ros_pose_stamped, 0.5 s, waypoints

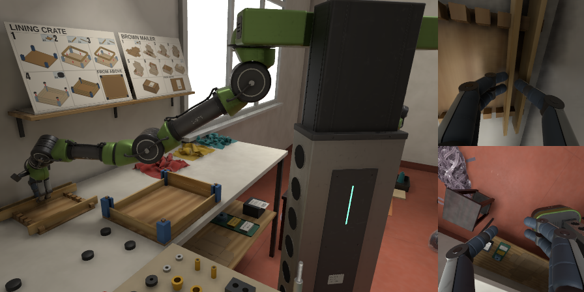R 376 -472 129, 8 -1 -100, -99 11 -8, 44, tips 0 -31 146, 12 30 146, -12 30 146. L 236 958 40, 12 15 -98, 61 77 19, 11, tips 0 15 145, 12 -14 146, -12 -14 146. Base. Camera -772 428 553, 94 -13 -31, -13 -99 2
right_pose: {position: {x: 0.3764, y: -0.4720, z: 0.1287}, orientation: {x: -0.668, y: 0.743, z: -0.032, w: 0.028}}
right_gripper: {position: 0.0436}
right_thumb: {thumb_x: 0.0000, thumb_y: -0.0309, thumb_z: 0.1456}
right_index: {index_x: 0.0115, index_y: 0.0298, index_z: 0.1464}
right_middle: {middle_x: -0.0115, middle_y: 0.0298, middle_z: 0.1464}
left_pose: {position: {x: 0.2356, y: 0.9583, z: 0.0402}, orientation: {x: 0.328, y: 0.940, z: 0.089, w: 0.032}}
left_gripper: {position: 0.0113}
left_thumb: {thumb_x: 0.0000, thumb_y: 0.0145, thumb_z: 0.1452}
left_index: {index_x: 0.0115, index_y: -0.0137, index_z: 0.1462}
left_middle: {middle_x: -0.0115, middle_y: -0.0140, middle_z: 0.1461}
base: {forward: 0.0000, left: 0.0000, turn_left: 0.000}

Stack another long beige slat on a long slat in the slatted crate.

right_pose: {position: {x: 0.3765, y: -0.4719, z: 0.1287}, orientation: {x: -0.668, y: 0.743, z: -0.031, w: 0.028}}
right_gripper: {position: 0.0441}
right_thumb: {thumb_x: 0.0000, thumb_y: -0.0311, thumb_z: 0.1459}
right_index: {index_x: 0.0115, index_y: 0.0304, index_z: 0.1469}
right_middle: {middle_x: -0.0115, middle_y: 0.0304, middle_z: 0.1469}
left_pose: {position: {x: 0.2357, y: 0.9579, z: 0.0376}, orientation: {x: 0.328, y: 0.940, z: 0.089, w: 0.032}}
left_gripper: {position: 0.0042}
left_thumb: {thumb_x: 0.0000, thumb_y: 0.0103, thumb_z: 0.1451}
left_index: {index_x: 0.0115, index_y: -0.0098, index_z: 0.1462}
left_middle: {middle_x: -0.0115, middle_y: -0.0099, middle_z: 0.1461}
base: {forward: -0.0001, left: 0.0001, turn_left: 0.000}
